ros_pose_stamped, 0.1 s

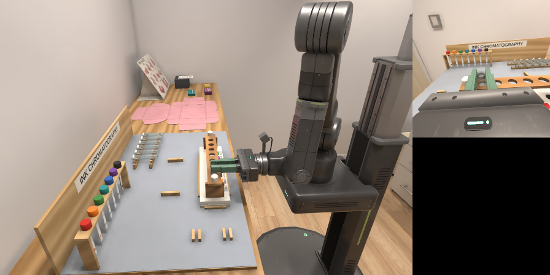R 444 161 124, 100 0 0, 0 -100 1, 18. Base. Camera 479 782 539, -2 -89 -46, -100 3 -3
pose: {position: {x: 0.4445, y: 0.1607, z: 0.1244}, orientation: {x: 0.705, y: 0.006, z: 0.709, w: 0.004}}
gripper: {position: 0.0178}
base: {forward: 0.0000, left: 0.0000, turn_left: 0.000}

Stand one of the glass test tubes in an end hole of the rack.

pose: {position: {x: 0.4444, y: 0.1607, z: 0.1200}, orientation: {x: 0.705, y: 0.006, z: 0.709, w: 0.004}}
gripper: {position: 0.0004}
base: {forward: 0.0000, left: -0.0002, turn_left: 0.000}
